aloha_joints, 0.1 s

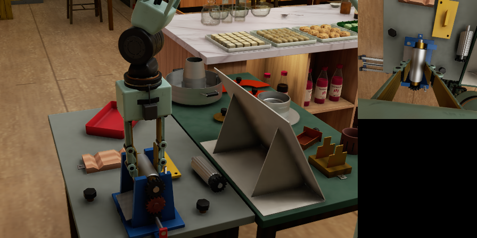R joints 38 36 120 0 25 -128, 545 -396 139, -1 0 -100, -100 0 1, 47. Torso joints 160. Base. Camera 811 558 756, -31 -85 -43, -94 34 1
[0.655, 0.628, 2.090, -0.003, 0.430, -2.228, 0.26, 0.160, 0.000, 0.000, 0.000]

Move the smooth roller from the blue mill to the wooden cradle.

[0.655, 0.628, 2.091, -0.003, 0.430, -2.227, 0.19, 0.160, 0.000, 0.000, 0.000]
